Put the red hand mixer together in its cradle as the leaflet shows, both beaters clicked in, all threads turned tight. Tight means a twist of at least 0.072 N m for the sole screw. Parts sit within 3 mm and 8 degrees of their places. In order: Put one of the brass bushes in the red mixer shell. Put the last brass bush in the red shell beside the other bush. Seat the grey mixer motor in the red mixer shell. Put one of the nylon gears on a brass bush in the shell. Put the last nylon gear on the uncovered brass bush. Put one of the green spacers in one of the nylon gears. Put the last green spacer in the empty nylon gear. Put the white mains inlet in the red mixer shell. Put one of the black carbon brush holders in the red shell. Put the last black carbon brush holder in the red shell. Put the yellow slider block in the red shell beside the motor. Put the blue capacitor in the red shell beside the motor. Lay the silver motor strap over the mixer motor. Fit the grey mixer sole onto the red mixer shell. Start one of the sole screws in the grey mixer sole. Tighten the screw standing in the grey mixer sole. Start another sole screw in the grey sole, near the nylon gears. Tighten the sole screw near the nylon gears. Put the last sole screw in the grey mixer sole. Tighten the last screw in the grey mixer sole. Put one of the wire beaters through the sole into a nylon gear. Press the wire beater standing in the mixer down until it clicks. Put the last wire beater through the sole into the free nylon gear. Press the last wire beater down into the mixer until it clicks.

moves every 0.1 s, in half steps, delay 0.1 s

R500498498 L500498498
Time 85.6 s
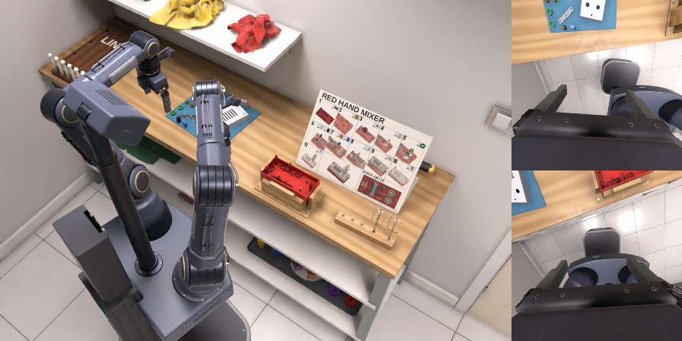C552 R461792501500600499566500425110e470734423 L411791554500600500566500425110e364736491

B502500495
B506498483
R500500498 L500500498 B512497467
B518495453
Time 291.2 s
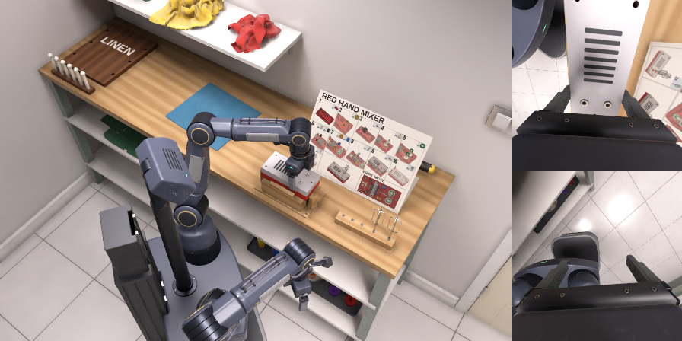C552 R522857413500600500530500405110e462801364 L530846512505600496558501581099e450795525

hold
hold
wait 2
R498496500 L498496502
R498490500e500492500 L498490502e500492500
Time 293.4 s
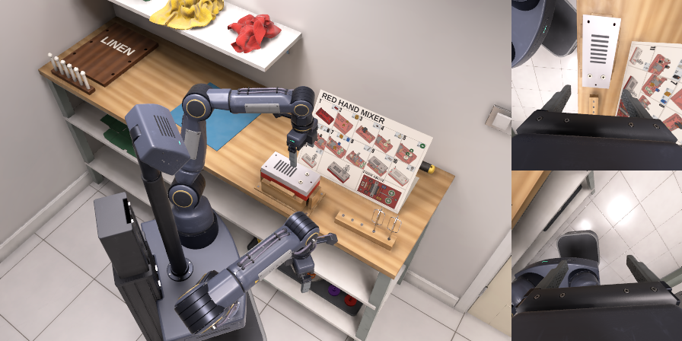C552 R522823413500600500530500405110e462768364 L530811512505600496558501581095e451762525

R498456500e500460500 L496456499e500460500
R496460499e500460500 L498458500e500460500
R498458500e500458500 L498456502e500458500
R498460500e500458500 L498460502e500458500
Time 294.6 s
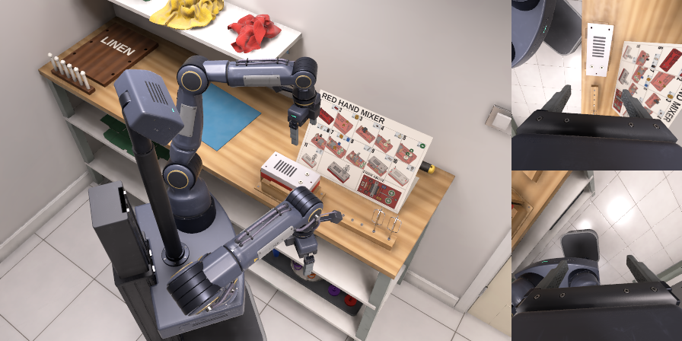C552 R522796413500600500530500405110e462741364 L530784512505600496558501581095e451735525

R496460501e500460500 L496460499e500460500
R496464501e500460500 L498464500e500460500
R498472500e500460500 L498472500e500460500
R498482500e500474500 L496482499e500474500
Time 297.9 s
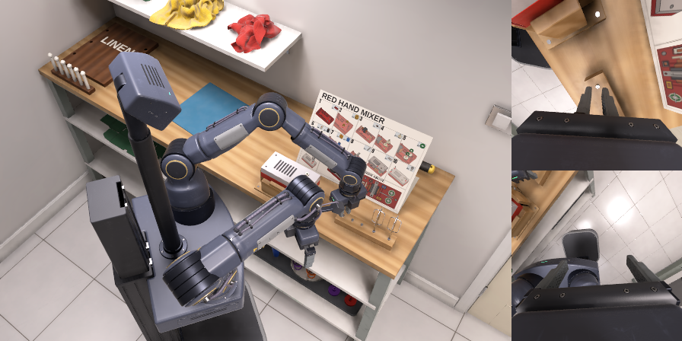C552 R522787413500600500530500405110e462731363 L567858484500600500591500542018e504760510

L498518508500500498500
L497522505
L498520502
hold
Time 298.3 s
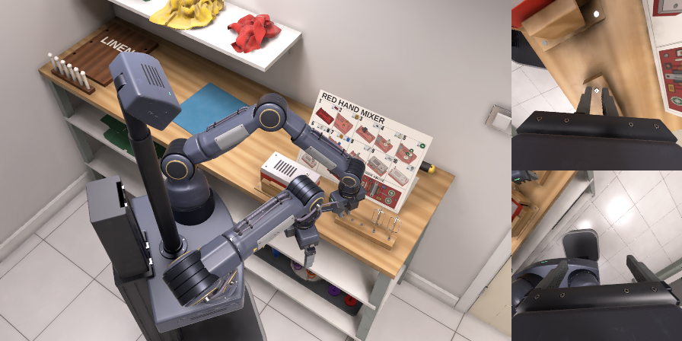C552 R522787413500600500530500405110e462731363 L567862485500600500591500542018e505762510

hold
L498498502498500500482
hold
L498498502500500500500
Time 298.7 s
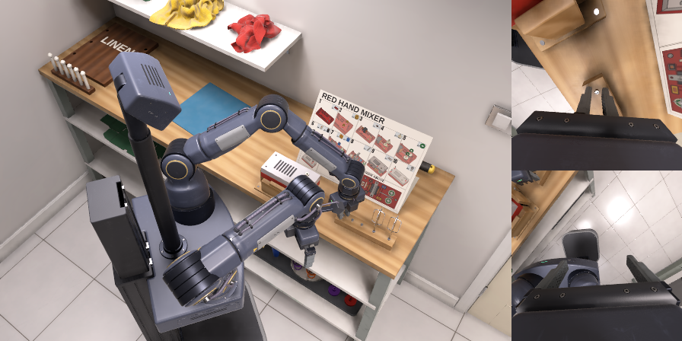C552 R522787413500600500530500405110e462731363 L567863485500600500591500542017e505762510

hold
hold
hold
L498484502
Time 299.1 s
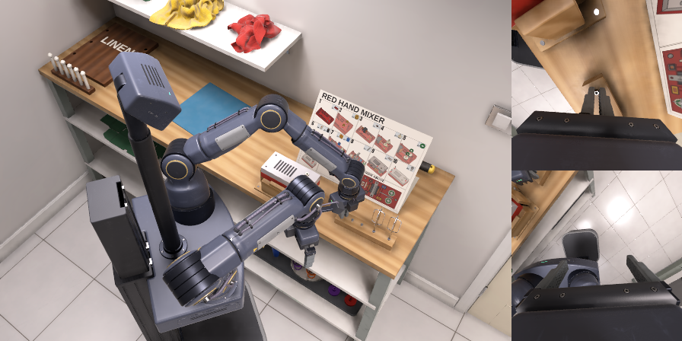C552 R522787413500600500530500405110e462731363 L567863485500600500591500542008e505762510

L496464501
L489442504500502500500
L479428512500504500500
L456424524500506500500
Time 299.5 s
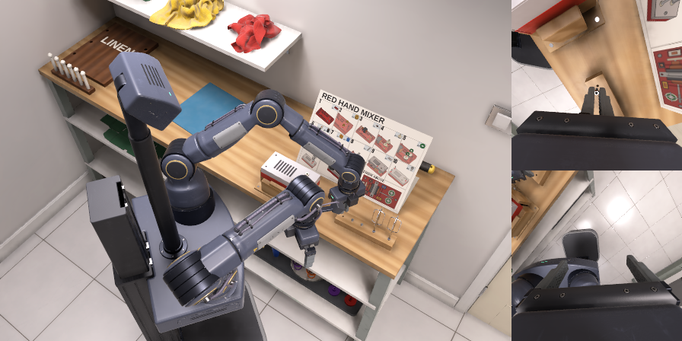C552 R522787413500600500530500405110e462731363 L565852487500600500591500541008e500755511

L436424536500508500500
L419430547500508500500e427434548
L412442550500510502500
L408454553500512502500
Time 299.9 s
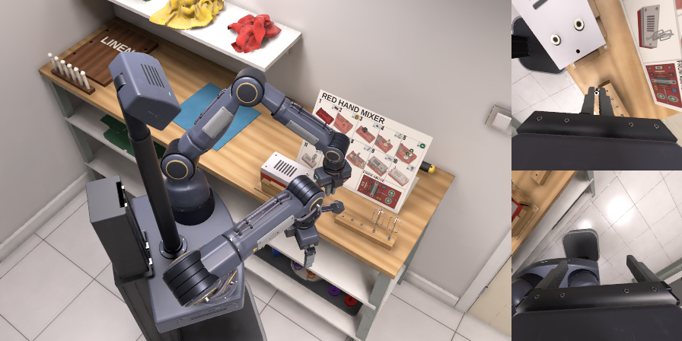C552 R522787413500600500530500405110e462731363 L549837496501600500594499535008e484740521

L406460552500512502500
L405466554500512502500
L403472556500512500500
L399478557500512500500
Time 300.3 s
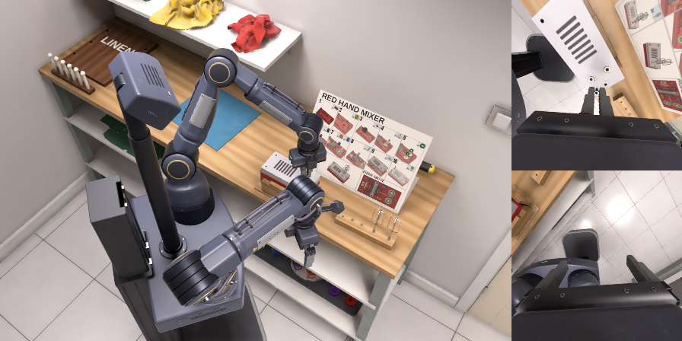C552 R522787413500600500530500405110e462731363 L531830506501600500596499527008e470733527

L399484557502512502500
L403496556502510502500
L408508553500508502500
L424524542500506500500
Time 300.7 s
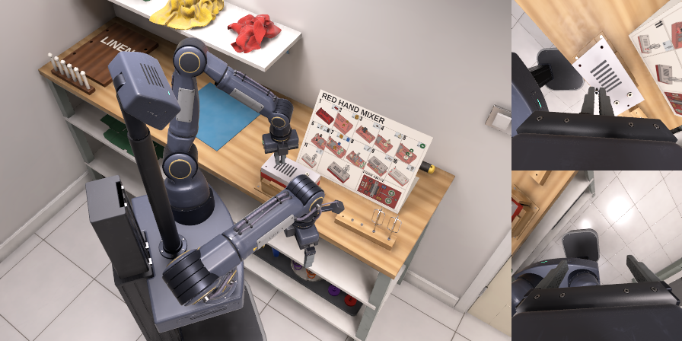C552 R522787413500600500530500405110e462731364 L508829519500600500598500518008e444726532

L447536530500504500500
L472536515
L491528504
L498516500
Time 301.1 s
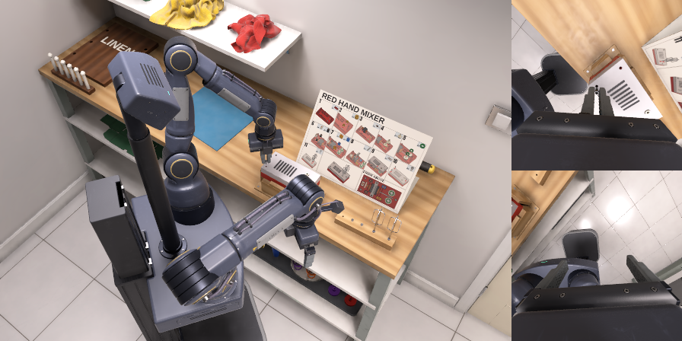C552 R522787413500600500530500405110e462731364 L501836523500600500599500517008e442726532

L498506500500502500500
hold
L498498500
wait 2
L500498500
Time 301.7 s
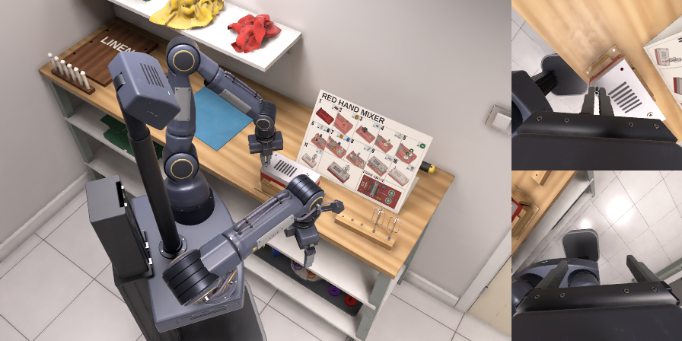C552 R522787413500600500530500405110e462731364 L501837523500600500599500516008e442726533

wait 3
L498500498
L498502498
L498504498
L498504500
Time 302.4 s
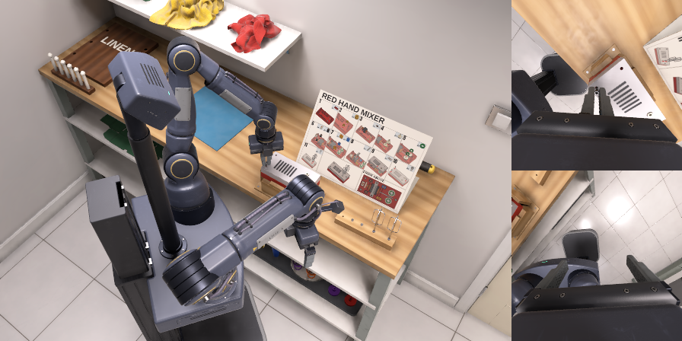C552 R522787413500600500530500405110e462731364 L501837523500600500599500516008e443727533

L498504500
L498504500
L498506500
L498506500
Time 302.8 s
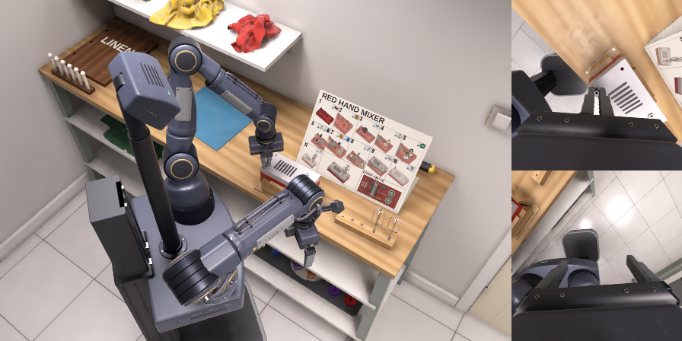C552 R522787413500600500530500405110e462731364 L501839523500600500599500516008e444727533

L498506500
L498506500
L498508500
L498508500
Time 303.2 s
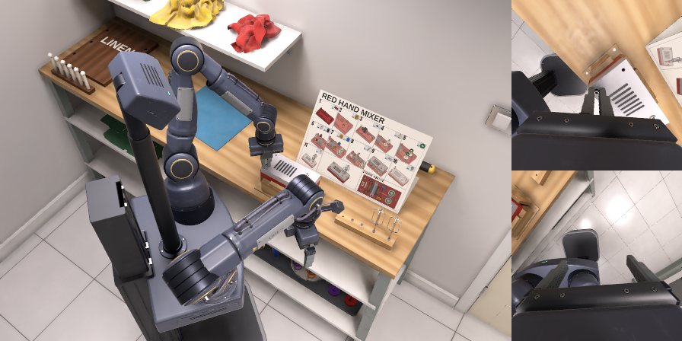C552 R522787413500600500530500405110e462731364 L501840523500600500599500516008e445727533

hold
L498498500
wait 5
L500500500500546500500
L500500500500594500500
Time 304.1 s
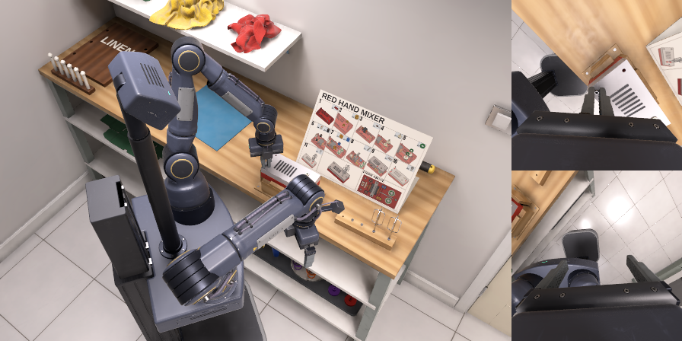C552 R522787413500600500530500405110e462731364 L501841523500600500600500502008e446727534

L500498500500612498500
L500498500500612498500
L500498500500612500500
L498498500500610500500
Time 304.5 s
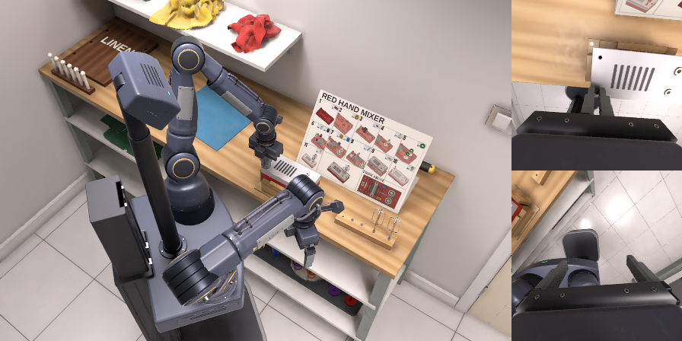C552 R522787413500600500530500405110e462731364 L501841523500600500568500427008e445728536

L498498500500612498500
L498498500500614500500
L498498500500610500500
L498498500500612500500
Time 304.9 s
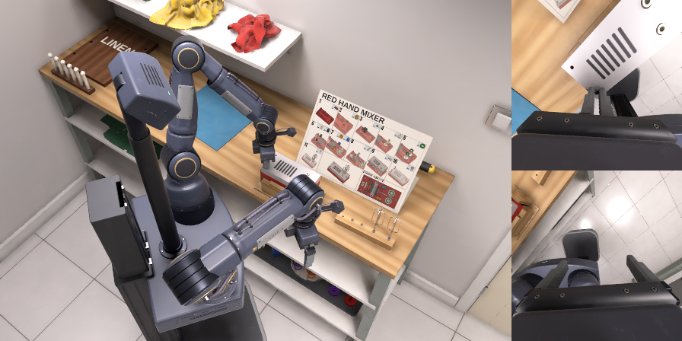C552 R522787413500600500530500405110e462731364 L501841523500600500490500400008e445729538

L498498500500612500500
L498498500500612498500
L498498500500612498500e496508518
L498498500500612500500
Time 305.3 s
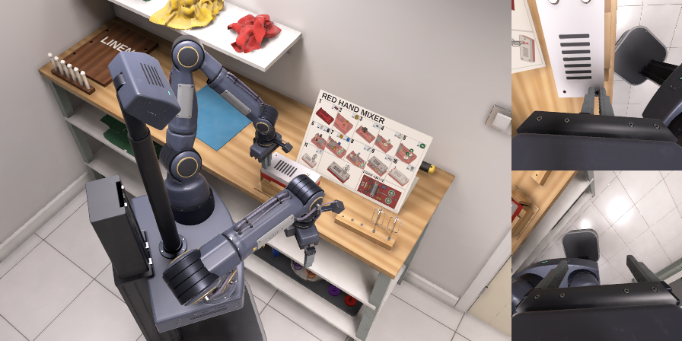C552 R522787413500600500530500405110e462731364 L501841523500600500419500442008e444730541

L498498500500612500500
L498498498500610500500
L498498498500612500500
L498498500500612500500
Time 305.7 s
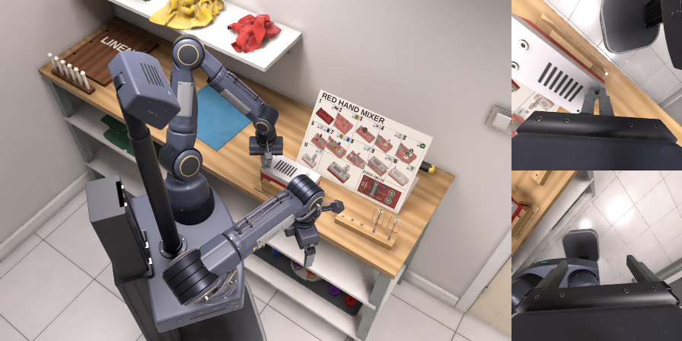C552 R522787414500600500530500405110e462731364 L501841523500600500403500523008e444732544

L498498500500610500500
L498498500500612498500
L498498500500612498500
L498498500500604500500
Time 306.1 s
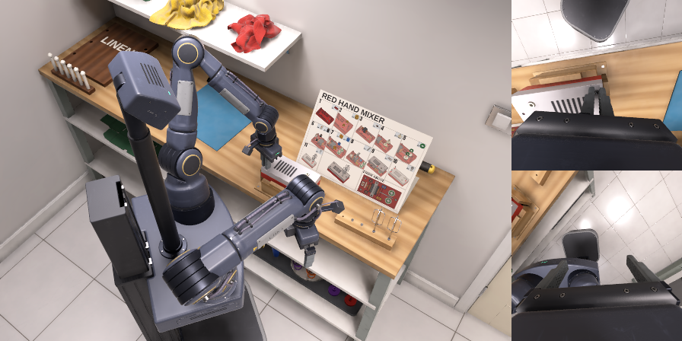C552 R522787414500600500530500405110e462731364 L501841523500600500453500588008e444734547

L498498500500564500500
hold
L498498500500504500500
hold
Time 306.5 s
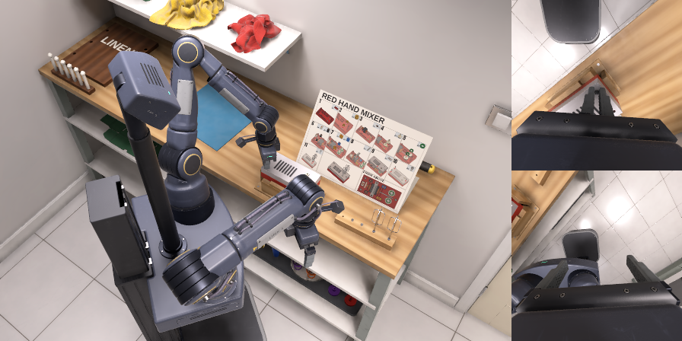C552 R522787414500600500530500405110e462731364 L501841523500600500480500598008e444735548

hold
L498498500500500500510
L498498500500500500506
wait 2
L498498500500492500500
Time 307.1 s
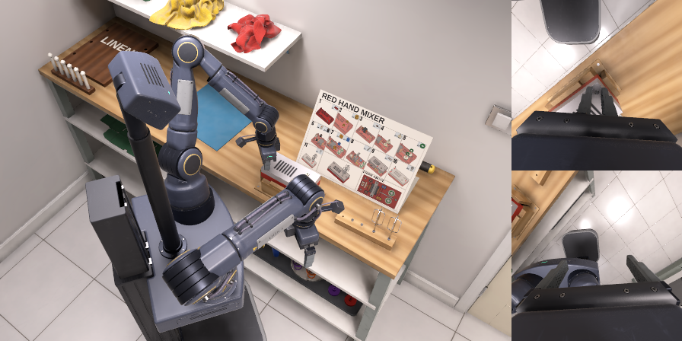C552 R522787414500600500530500405110e462731364 L501841523500600500480500598018e444735548

L498500500500454500500
L498500500500412500500
L496498497500396500500
L498498498500392500500
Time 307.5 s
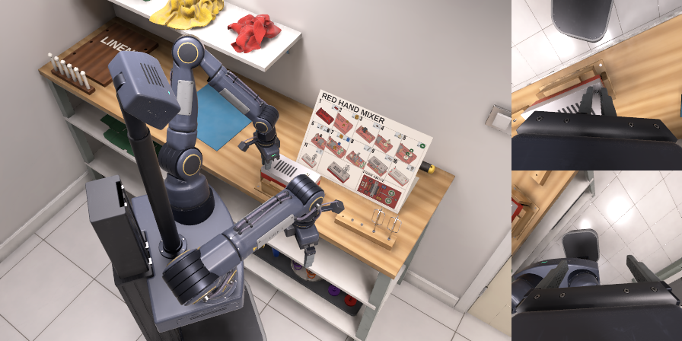C552 R522787414500600500530500405110e462731364 L501841523500600500439500579014e444733546

L498500500500392500500e500496490
L498500502500392500500
L498498500500390500500
L498498498500390500500
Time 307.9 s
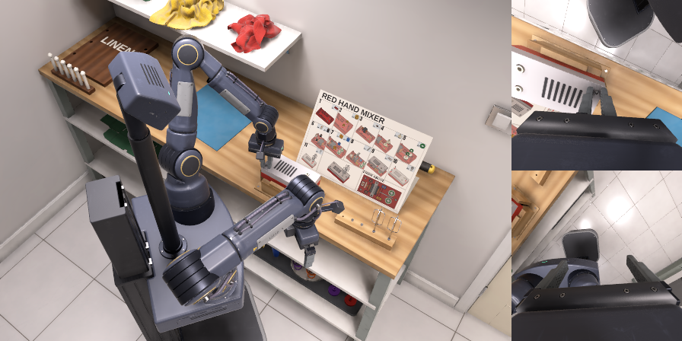C552 R522787414500600500530500405110e462731364 L501841523500600500401500510014e444732543

L498500500500390500500
L498500500500390500500
L498498500500390500500
L498498500500392500500
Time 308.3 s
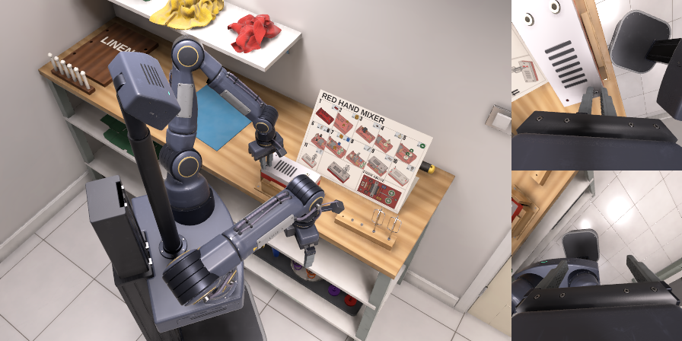C552 R522787414500600500530500405110e462731364 L501841523500600500425500433014e445730540

L498498500500392500500
L498498500500390500500
L498500500500390500500
L498500500500392500500
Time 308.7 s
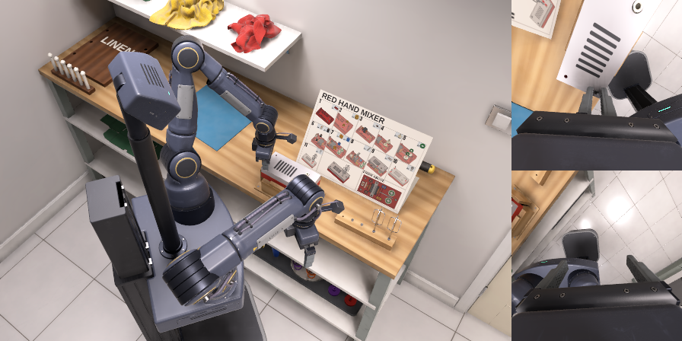C552 R522787413500600500530500405110e462731364 L501841523500600500499500400014e445729537

L498498500500392500500
L498498500500392500500
L498500500500392500500
L498500500500390500500
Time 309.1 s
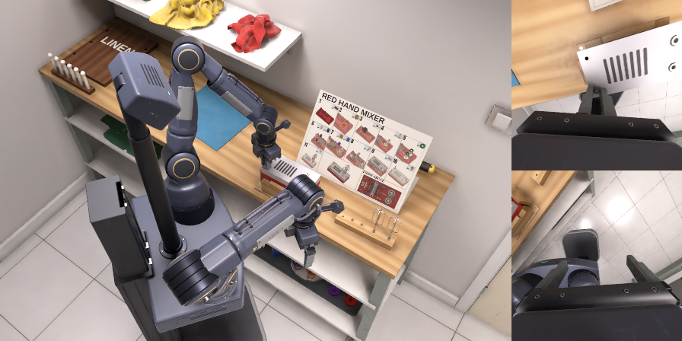C552 R522787413500600500530500405110e462731364 L501841523500600500573500431014e446728534

L498498500498392500500e498498498
L498498500500390500500
L498500502500390500500
L498500500500392498500
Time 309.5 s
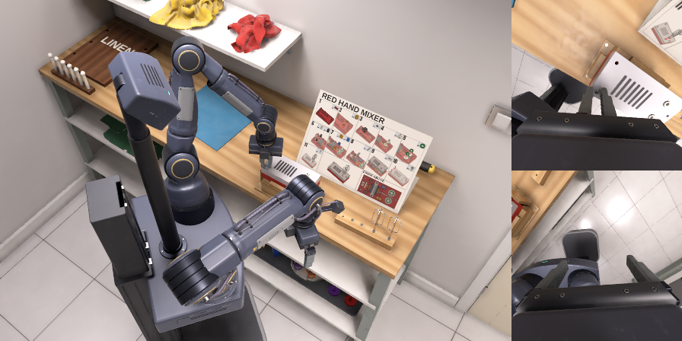C552 R522787414500600500530500405110e462731364 L501841523500600500600500506014e446727533

L498498500500392500500
L498498500500398500486
L498500500500438500500
L496500499500478500500
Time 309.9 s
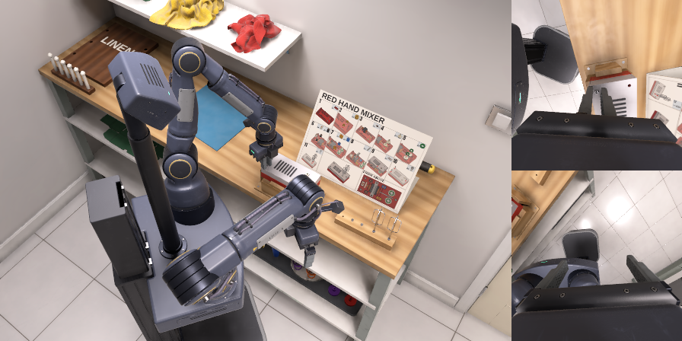C552 R522787413500600500530500405110e462731364 L501841523500600500568500573014e446726531

hold
hold
hold
hold
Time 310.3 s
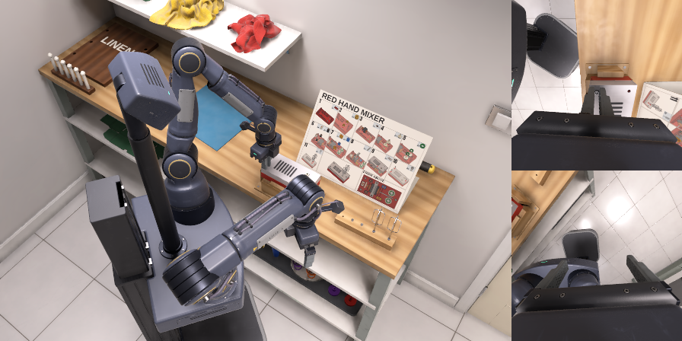C552 R522787413500600500530500405110e462731364 L501841523500600500565500576008e446726531

hold
L498498500500546500500
L498498500500592500500
L498498500500608500500
L498498500500610500500
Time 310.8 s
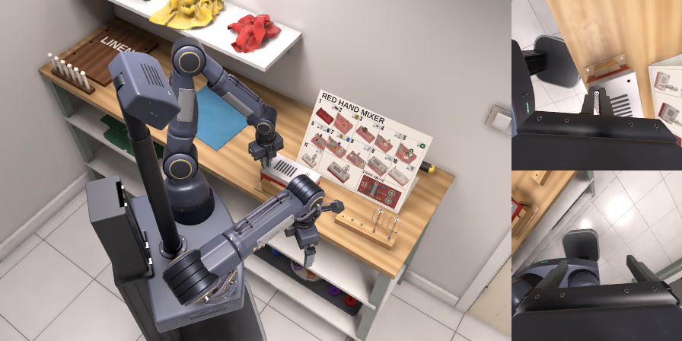C552 R522787414500600500530500405110e462731364 L501841523500600500595500530008e446727532

L498498500500608500500
L498498500500612500500
L498498500500610500500
L498498500500612500500
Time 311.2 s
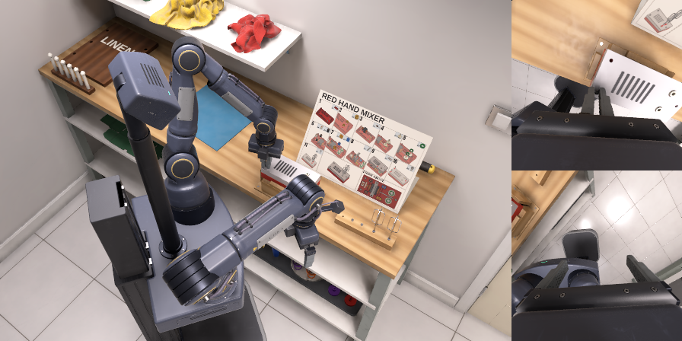C552 R522787413500600500530500405110e462731364 L501841523500600500587500450008e446728534

L498498500500610500500
L498498500500612500500
L498498500500610500500e496506518
L498498500500610500500
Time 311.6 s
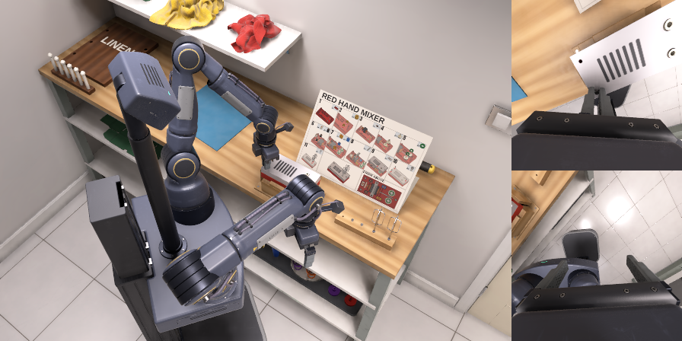C552 R522787413500600500530500405110e462731364 L501841523500600500521500402008e445729537

L498498500500610500500
L498498500500606500500
L498498500500578500500
L498498500500550500500
